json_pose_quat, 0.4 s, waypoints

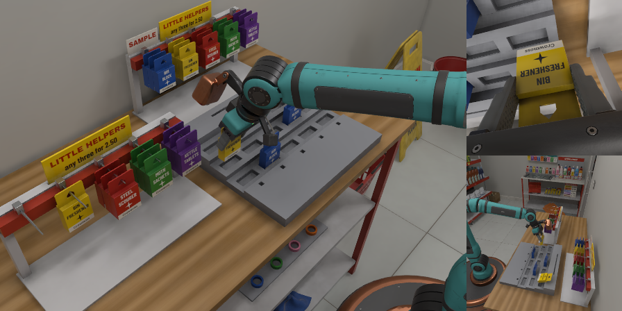R 644 -59 134, 40 -14 -91, 34 94 0, 57. Camera 313 716 854, 28 -68 -68, -91 -40 2
{"arm": {"position": [0.644, -0.059, 0.134], "rotation": [0.213, 0.168, 0.962, -0.037], "gripper": 0.057}}

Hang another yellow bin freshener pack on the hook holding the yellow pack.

{"arm": {"position": [0.640, 0.078, 0.200], "rotation": [0.210, 0.168, 0.962, -0.035], "gripper": 0.055}}
